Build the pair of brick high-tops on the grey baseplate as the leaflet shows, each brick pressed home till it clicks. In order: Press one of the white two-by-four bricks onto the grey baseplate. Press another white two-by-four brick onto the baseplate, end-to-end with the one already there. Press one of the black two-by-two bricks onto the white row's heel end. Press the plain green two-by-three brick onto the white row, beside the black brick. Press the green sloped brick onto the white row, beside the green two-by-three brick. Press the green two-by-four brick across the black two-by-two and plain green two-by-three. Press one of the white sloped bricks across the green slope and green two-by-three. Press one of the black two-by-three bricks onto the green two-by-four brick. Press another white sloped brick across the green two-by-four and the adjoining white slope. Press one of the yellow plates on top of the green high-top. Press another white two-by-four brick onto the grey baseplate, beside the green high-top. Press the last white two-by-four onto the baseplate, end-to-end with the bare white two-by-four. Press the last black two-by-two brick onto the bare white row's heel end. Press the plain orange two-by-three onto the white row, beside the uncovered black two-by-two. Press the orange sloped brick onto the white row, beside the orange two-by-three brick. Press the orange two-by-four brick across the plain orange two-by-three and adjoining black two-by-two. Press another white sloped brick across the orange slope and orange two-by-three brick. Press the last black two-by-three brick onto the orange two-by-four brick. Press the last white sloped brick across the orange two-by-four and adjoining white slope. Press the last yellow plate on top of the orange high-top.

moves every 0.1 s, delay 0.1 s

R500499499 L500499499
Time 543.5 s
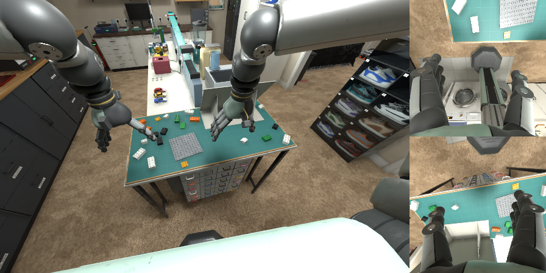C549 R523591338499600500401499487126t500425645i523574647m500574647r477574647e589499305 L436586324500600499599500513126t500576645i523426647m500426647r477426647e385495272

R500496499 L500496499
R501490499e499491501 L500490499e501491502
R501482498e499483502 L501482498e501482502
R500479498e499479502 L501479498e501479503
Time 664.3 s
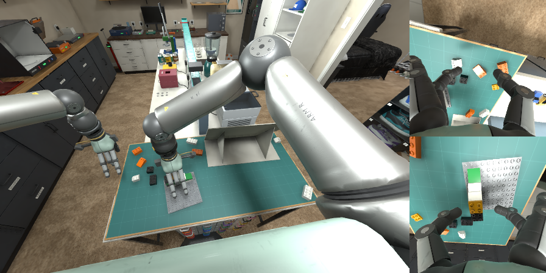C549 R465640321500600501529501404060t500461637i523602630m500538638r477599633e528528324 L393638342500600500471500596059t500539645i523399631m500462646r477399630e368535280

hold
Rr500504496
Rt500495504m500505504r500504496
Rt500483508m500516508
Rt500474509m500527508
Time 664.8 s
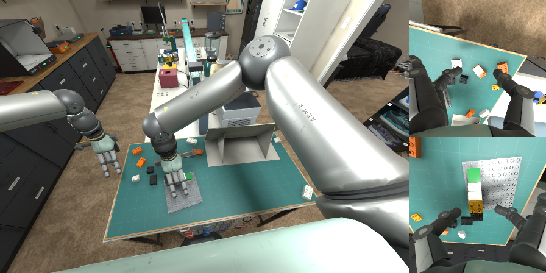C549 R465640321500600501529500404061t500460637i523602629m500538638r477598633e528528324 L393638342500600500471500596059t500539645i523399631m500462646r477399630e368535280

Rt500472506m500525506
Rt500481502m500521501r500504496
hold
Rt500494499m500505499
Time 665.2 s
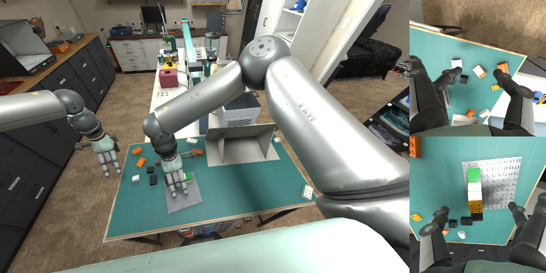C549 R465640321500600501529500404121t500431646i523602629m500569648r477598633e528528324 L393638342500600500471500596059t500539645i523399631m500462646r477399630e368535280

Rr500507494
Rt500496499
R503499499t500501499m500498500r500504496
R511499498t500505500m500495500
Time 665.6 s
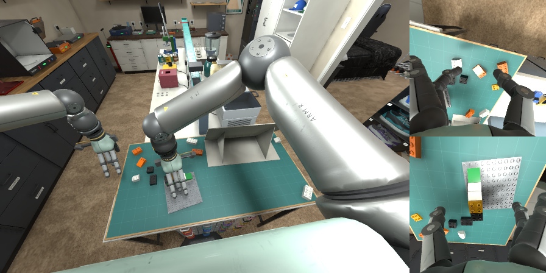C549 R465640321500600501529500404126t500425645i523602629m500574647r477601630e528528324 L393638342500600500471500596059t500539645i523399631m500462646r477399630e368535280

R522499497t500509500m500492500
R538500497t500510500m500490500e528494506
R551500495t500510500m500489500e539492507
R558500494t500508500m500489500e546494506
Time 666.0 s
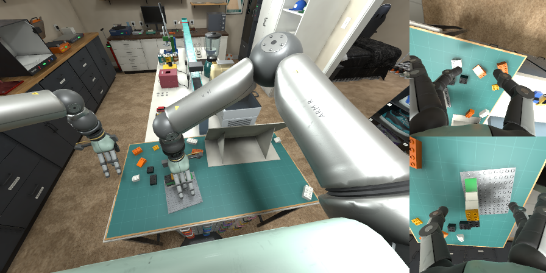C549 R475640320501600501529501404115t500433646i523602629m500566647r477598633e537526326 L393638342500600500471500596059t500539645i523399631m500462646r477399630e368535280

R560501494t500506500m500489500e550496504
R561502493t500506499m500489499e552498501
R561503493t500506499m500489500e552497497
R561503493499499499500t500507499m500489500e560508495
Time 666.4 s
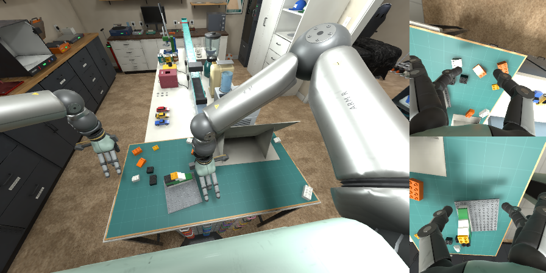C549 R500641317500600501529501404094t500441646i523602629m500552647r477598633e558524327 L393638342500600500471500596059t500539645i523399631m500462646r477399630e368535280

R560503493499497500500t500508499m500489500e568522491
R561504494500494500500t500508500m500495500e573528484
R562505494500491499500t500509500m500495500e574527476
R561506493499490499500t500509500e571528467
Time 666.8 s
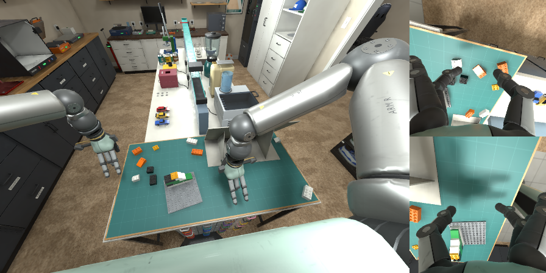C549 R527642314500600501534501406074t500449645i523602629m500541647r477598633e589530321 L393638342500600500471500596059t500539645i523399631m500462646r477399630e368535279

R560506493500489500500t500509500e567522457
R561506493500489500500t500501500i500499501m500493499r500504496e562518448
R560506494500489499500t500500501i500501500m500499500e554515444
R559507493500489500500t500502500e549521436
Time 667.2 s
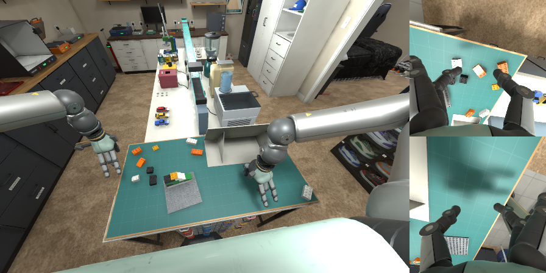C549 R553645311500600500549500413063t500457645i523602629m500538647r477598633e618541301 L393638342500600500471500596059t500539645i523399631m500462646r477399630e367535280

R559507494500489500500t500504500r500502498e541524433
R559508494500489499500e531523433
R558508493500489499500m500501500e522520437
R558508494500489500500r500503498e515515442
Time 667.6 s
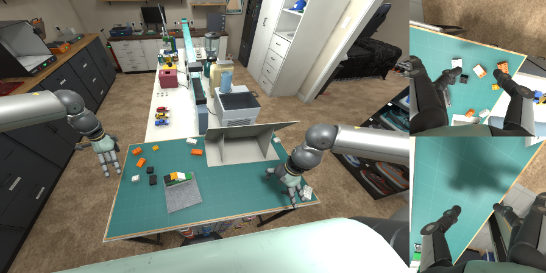C549 R580649309500600500563500422061t500459645i523602630m500537647r477597634e636551271 L393638342500600500471500596059t500539645i523399631m500462646r477399630e367535280

R558509494500489500500e509506451
R557510493500489499500r500504497e505499461
R554509494500490499500r500505496e502499470
R543507496501492499500e500502479
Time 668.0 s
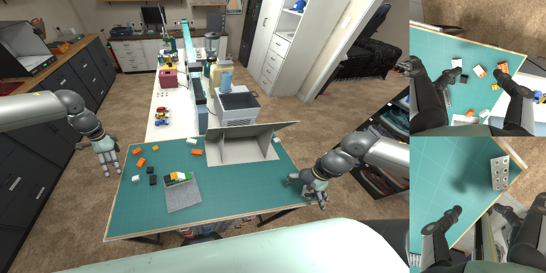C549 R605653306499600500575500434060t500460645i523602630m500538647r477599633e640555247 L393638343500600500471500596059t500539645i523399631m500462646r477399630e367535280

R531505497501494500500
R518502498500496500500
R508501499500498499500
R502500499
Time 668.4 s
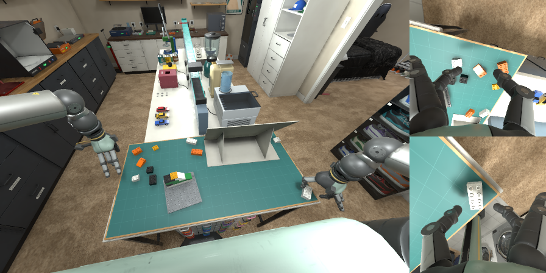C549 R620656304499600500580501441060t500460645i523602630m500538647r477602630e640555240 L393638343500600500471500596059t500539645i523399631m500462646r477399630e367535280

hold
hold
hold
hold
R499499499
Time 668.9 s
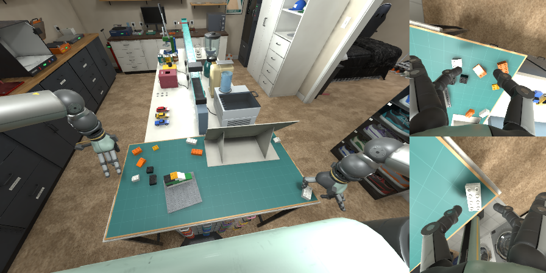C549 R621656304500600500581500442060t500460645i523602630m500538647r477603629e640555240 L393638342500600500471500596059t500539645i523399631m500462646r477399630e367535280

R498499499
hold
hold
hold
R499503502t500503500i500501499m500496500
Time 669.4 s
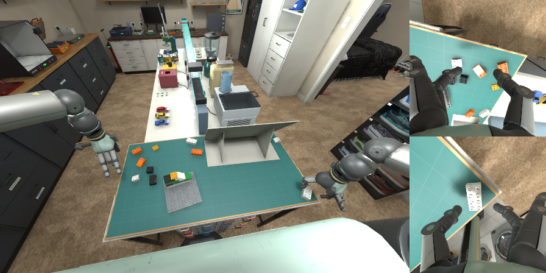C549 R621656304500600500581500442060t500460645i523602630m500538647r477603629e640555240 L393638342500600500471500596059t500539645i523399631m500462646r477399630e367535280

R498508505t500505500m500495500
R498513504500501500500m500495500
R498515503t500505500m500495500
R499512501t500505500m500495500
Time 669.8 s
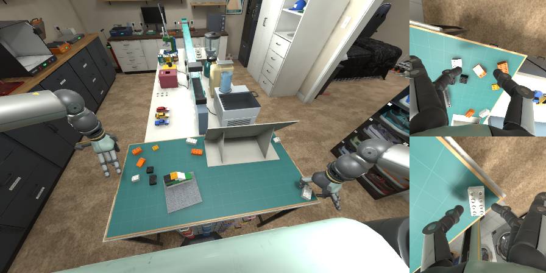C549 R620661306500600500581500441052t500464645i523601631m500533647r477603629e640555243 L393638343500600500471500596059t500539645i523399631m500462646r477399630e367535280

R499507500t500505500m500495500
Rt500505500m500495500
Rt500505500m500495500
Rt500506500m500495500
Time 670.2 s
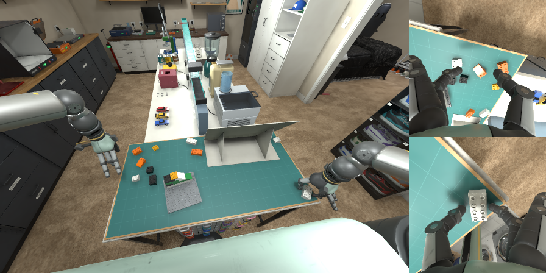C549 R620664306500600500581500441042t500469645i523601631m500528647r477603629e640555246 L393638342500600500471500596059t500539645i523399631m500462646r477399630e367535280

Rt500506500m500495500
Rt500506500m500495500
Rt500506500m500495500
Rt500506500m500495500
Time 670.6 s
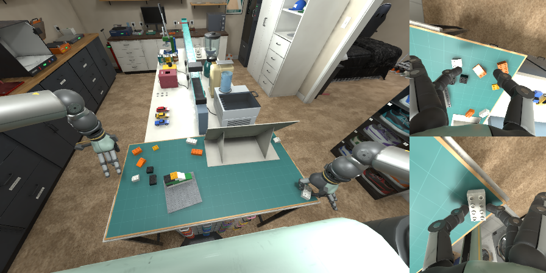C549 R620664307500600500581500441032t500474645i523601631m500523647r477603629e640555246 L393638342500600500471500596059t500539645i523399631m500462646r477399630e367535280

R499498499t500506498i500501499m500491497
R495492498t500517493i500499501m500473488r500497503
R488485498500501500500t500528487i500496504m500459476r500494505
R471486497500504500500t500531484i500493506m500455472r500494505
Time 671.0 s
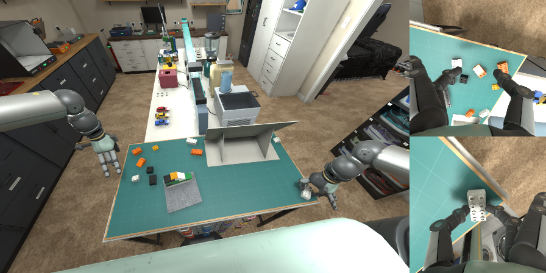C549 R619661306500600500580500441026t500477645i523600631m500521646r477602630e640555245 L393638342500600500471500596059t500539645i523399631m500462646r477399630e367535280

R453491495500506500500i500492506r500494505
R443494495500506500500r500494505
R440494495500507500500i500494504r500494505
R440495494500507500500t500529486i500494504r500494504
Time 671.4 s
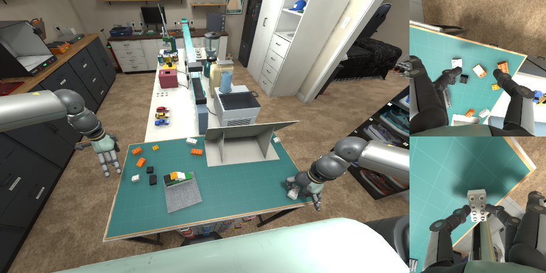C549 R598658306500600500575500434025t500479644i523592638m500521646r477595636e640554252 L393638343500600500471500596059t500539645i523399631m500462646r477399630e367535280

R440495494500507500500i500493504r500496503
R440496494500507500500e480498564
R439496494500507500500i500496502r500496502e470497571
R440496495500508500500i500496502r500499501e460498572
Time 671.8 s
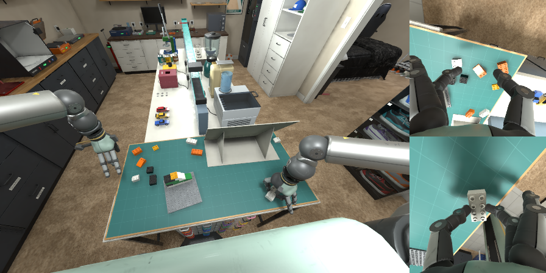C549 R571656304500600500568500426025t500479644i523585642m500521646r477590639e634554276 L393638342500600500471500596059t500539645i523399631m500462646r477399630e367535280

R440498495500508500500i500495502e450502570
R439498495500507500500r500498501e443504566
R439498494500507501500i500496502r500498501e436504557
R438499494500508501500e430506549
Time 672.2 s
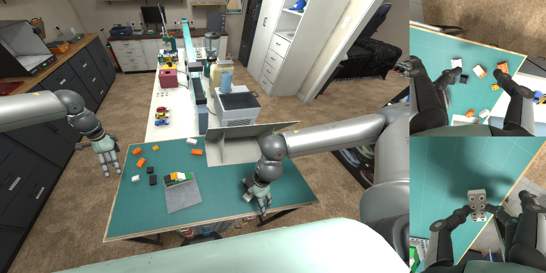C549 R548656302501600500560500420025t500479644i523580644m500521646r477588640e614555307 L393638342500600500471500596059t500539645i523399631m500462646r477399630e367535280

R439500494500508500500i500498501r500498501e423497543
R439500494500507500500e423494534
R440500495501507501500e429500521
R440501494500507501500r500497501e430495514
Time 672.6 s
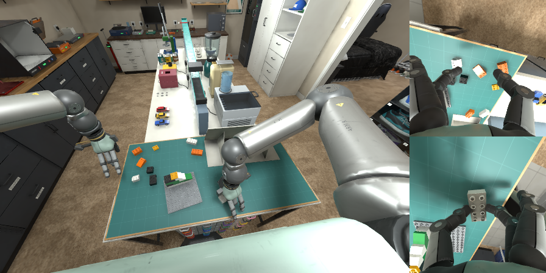C549 R517656300500600500550500413025t500479644i523578645m500521646r477585642e581554327 L393638342500600500471500596059t500539645i523399631m500462646r477399630e368535280

R441502494500507501500e430493507
R441502495501507500500e437499502
R441502494500507500500m500455472r500496502
R443503494500507501500
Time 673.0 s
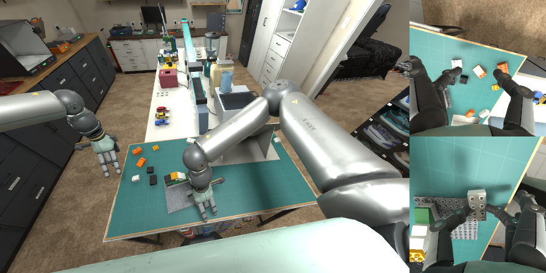C549 R490657299501600500540500408025t500479644i523578645m500521646r477582643e550553331 L393638342500600500471500596059t500539645i523399631m500462646r477399630e368535280

R447504495500506501500
R458503496501505501500
R469502497501504501500
R482500498
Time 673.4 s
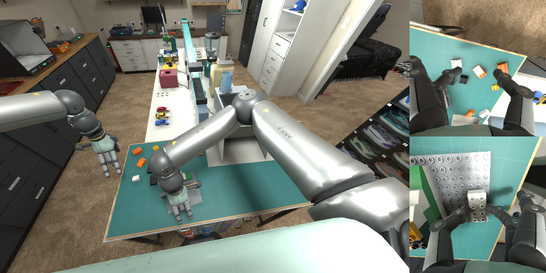C549 R469659297500600500531500405025t500479644i523578645m500521646r477579645e530557327 L393638342500600500471500596059t500539645i523399631m500462646r477399630e368535280

R493500498
R499500499
hold
hold
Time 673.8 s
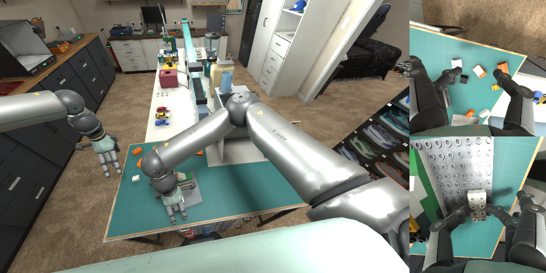C549 R465659297500600500530500405025t500479644i523578645m500521646r477579645e525558326 L393638342500600500471500596059t500539645i523399631m500462646r477399630e368535280

hold
R501499499500501500500
hold
hold
hold
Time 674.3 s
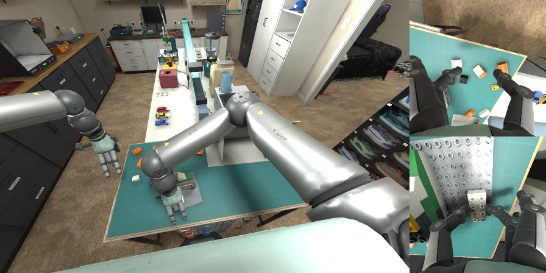C549 R465659297500600500529500404025t500479644i523578645m500521646r477579645e525558326 L393638342500600500471500596059t500539645i523399631m500462646r477399630e368535280

hold
hold
hold
R502499499
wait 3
R502504500498500500500
R502507500496500500500
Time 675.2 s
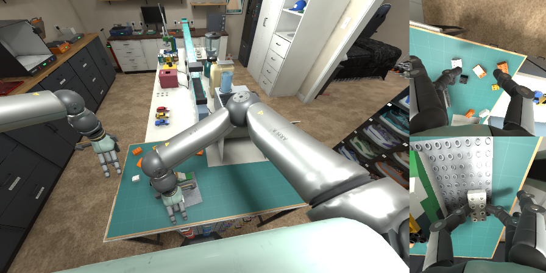C549 R465659297500600500529500404025t500479644i523578645m500521646r477579645e526558326 L393638342500600500471500596059t500539645i523399631m500462646r477399630e368535280

R502507500
R502505500
R501502500
hold
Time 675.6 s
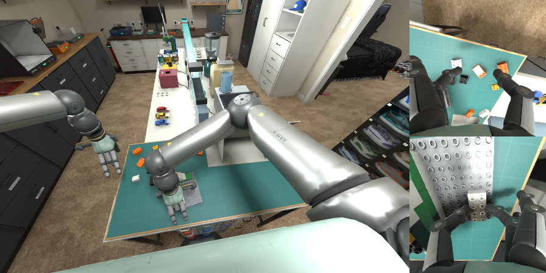C549 R465662297500600497529497404025t500479644i523578645m500521646r477579645e527560326 L393638342500600500471500596059t500539645i523399631m500462646r477399630e368535280

R502500500
R503500499
R502500498
R501500497
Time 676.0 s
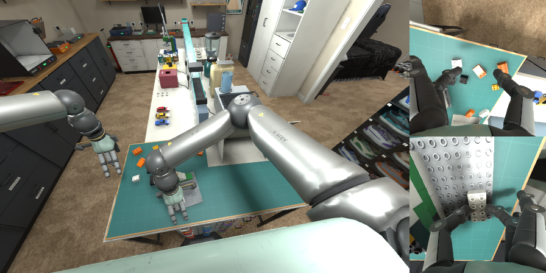C549 R466662298500600497529497404025t500479644i523578645m500521646r477579645e527560327 L393638342500600500471500596059t500539645i523399631m500462646r477399630e368535280

R500500497
R499501498
R500501499
R501501499
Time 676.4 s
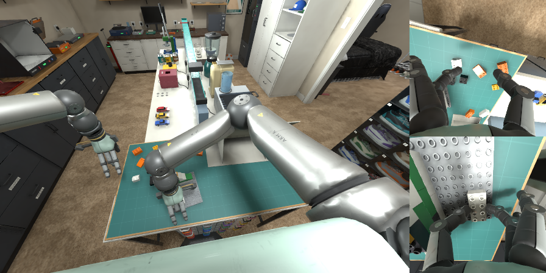C549 R465662297500600497529497404025t500479644i523578645m500521646r477579645e526561326 L393638342500600500471500596059t500539645i523399631m500462646r477399630e368535280

hold
hold
hold
R501505499
R501508499
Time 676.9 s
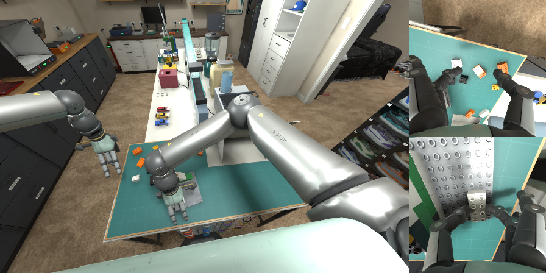C549 R465662297500600497529497404025t500479644i523578645m500521646r477579645e527561326 L393638342500600500471500596059t500539645i523399631m500462646r477399630e368535280

R501511499
R502514499
R501512499
Rt500529486m500455474r500499500
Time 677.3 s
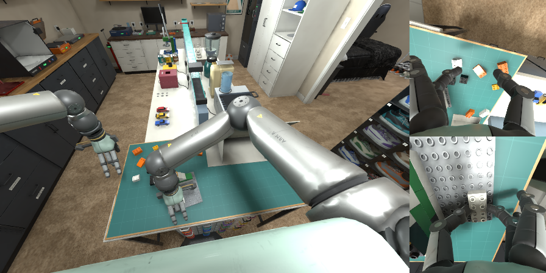C549 R465663298500600497529497404024t500479643i523578645m500521645r477579645e526562327 L393638342500600500471500596059t500539645i523399631m500462646r477399630e368535280

hold
hold
R502507498t500515495m500474491 L509500504500502499500
R502504498t500499500m500499500r500501500 L519500509501504498500
R501502499 L532501515501506498500
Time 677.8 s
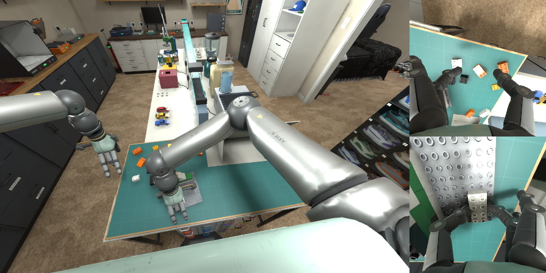C549 R465663298500600497529497404025t500479643i523578645m500521645r477578645e526562327 L394639343501600500472500596059t500539645i523399631m500462646r477399630e369536281

R501501499m500501500 L543502520501509497500
R502500498t500499500 L549503524501510496500
Rt500499500 L551504525501511496500e531504532
R501499498t500495501i500502499m500503500r500501499 L551506524501511496500e534503531
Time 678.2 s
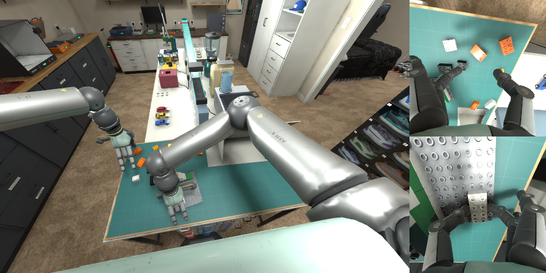C549 R465663298500600497529497404029t500477643i523578645m500524646r477579645e527562326 L412640351505600501484500599059t500539645i523399631m500462646r477399630e377537291

R501496499t500489501i500513493m500509500r500512493e498495500 L551507525501511496500
R502488499t500483501i500514492m500513500r500514492 L551508525501510496500
R505480500t500485501i500514492m500512501r500514492 L551510525501510496500
R521477506t500491501i500513491r500513491e519477508 L551511524500511496500
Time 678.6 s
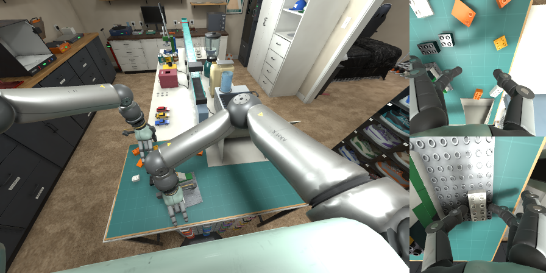C549 R466661297500600497529497404044t500469644i523586641m500531646r477587641e526559326 L434643362511599499501500600059t500539645i523399631m500462646r477399630e393539303

R540478511i500511492r500511492e535468512 L551512524500511496500
R552480514i500509493m500501500e548473511 L551513525500510496500
R556482515501500500500r500505496e556481509 L550514525500510496500
R556485515e559484505 L547515523500510496500
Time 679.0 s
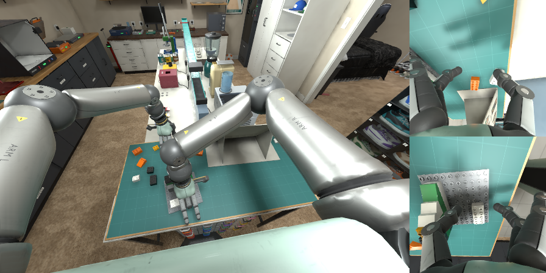C549 R480652301500600497529497404060t500460645i523600631m500538647r477600631e541548330 L457649373517598496517501598059t500539645i523399631m500462646r477399630e415546313

R556485516e562483500 L543515521500509496500
R555486515 L535512517501507497500
R555488515 L526508512501506498500
R556489515 L515503507
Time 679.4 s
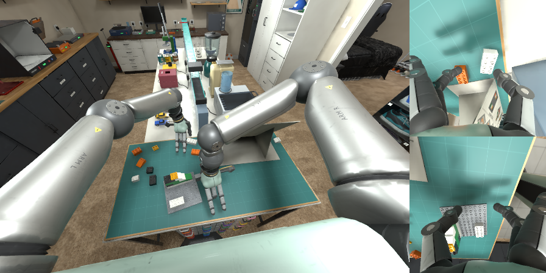C549 R505645308499600498530498404060t500460645i523603629m500538647r477603629e567541329 L475656382522597492531501595059t500539645i523399631m500462646r477399630e442558315

R556490515 L507500502501501499500
R556491516501500499500e562492472 L500500499
R554492516e557494468
R553494515e553499465
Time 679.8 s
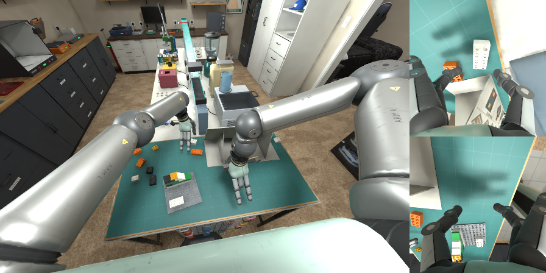C549 R530641315499600499530499404060t500460645i523603629m500538647r477603629e596537318 L480657385523597491534500594059t500539645i523399631m500462646r477399630e451563314

R550496514e547503465 L499499497
R540497511e532504472
R530497508e524503478
R517498504501500499500e511502488
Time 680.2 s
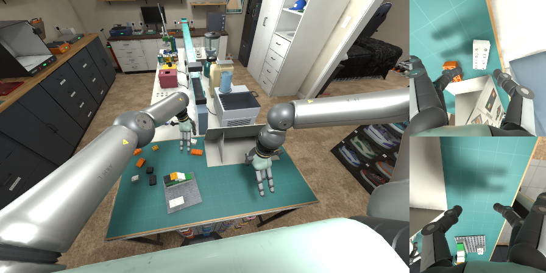C549 R552639322499600499530499404060t500460645i523603629m500538647r477603629e616538303 L480657385523597492534500594059t500539645i523399631m500462646r477399630e451564314

R507499502
hold
hold
hold
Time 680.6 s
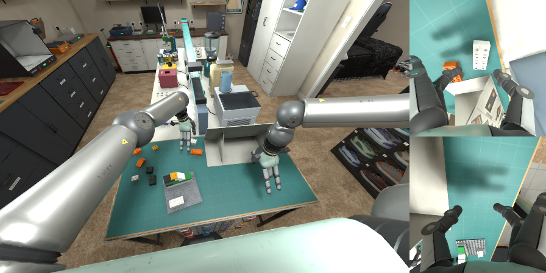C549 R557638323500600500530500404060t500460645i523603629m500538647r477603629e620538299 L480657385523597492534500594059t500539645i523399631m500462646r477399630e451563314

hold
hold
hold
R498498498 L498498495
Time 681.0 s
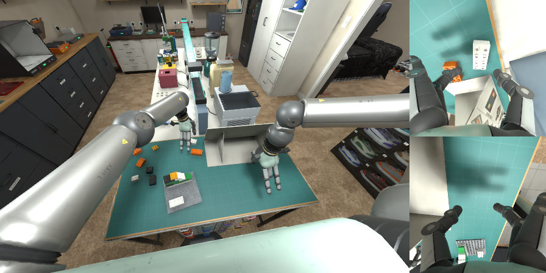C549 R557639323500600500530500404060t500460645i523603629m500538647r477603629e619538299 L480657385523597492534500594059t500539645i523399631m500462646r477399630e451563314

R497498498 L497498495
L497498496
hold
hold
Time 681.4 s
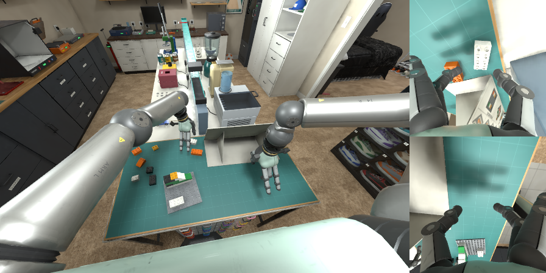C549 R557638323500600500530500404060t500460645i523603629m500538647r477603629e619538299 L479657384523597492534500594059t500539645i523399631m500462646r477399630e450562314

L499498497
R499495499e499496501 L499494497e504498499
R499488499e499489501 L499488497e504492499
R499485499e499485501 L499485497e503489499
R499489498e499489501 L498488496e502492499
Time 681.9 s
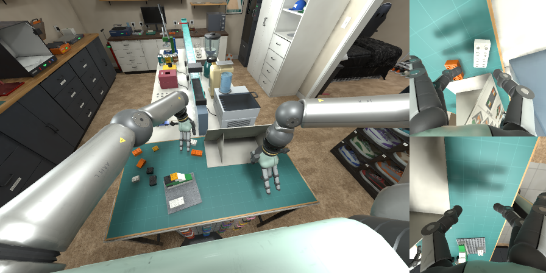C549 R557639323500600500530500404060t500460645i523603629m500538647r477603629e619538299 L479657384523597492534500594059t500539645i523399631m500462646r477399630e450562314

hold
hold
hold
hold
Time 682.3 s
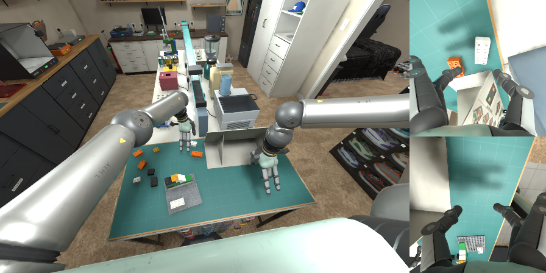C549 R557639323500600500530500404060t500460645i523603629m500538647r477603629e619539299 L479657384523597492534500594059t500539645i523399631m500462646r477399630e450563314

hold
B500503503
B499514512
B497528524
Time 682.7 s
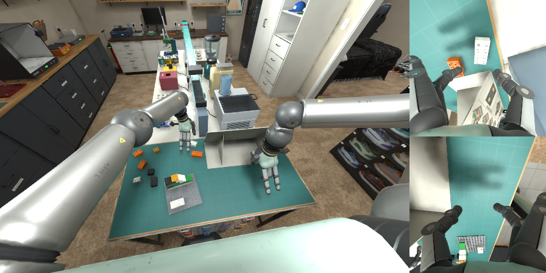C549 R557639323500600500530500404060t500460645i523603629m500538647r477603629e619538299 L479657384523597492534500594059t500539645i523399631m500462646r477399630e449563314

L493499496 B496536532
B496535531
B498524521
hold
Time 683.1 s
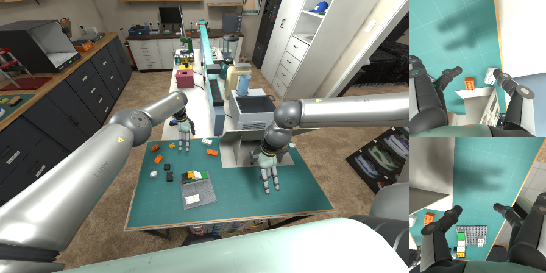C549 R555639323500600500530500405060t500460645i523603629m500538647r477603629e615538301 L478657384523597492534500594059t500539645i523399631m500462646r477399630e445562313

R513502500500501502500 L513498497500501502500
hold
hold
hold
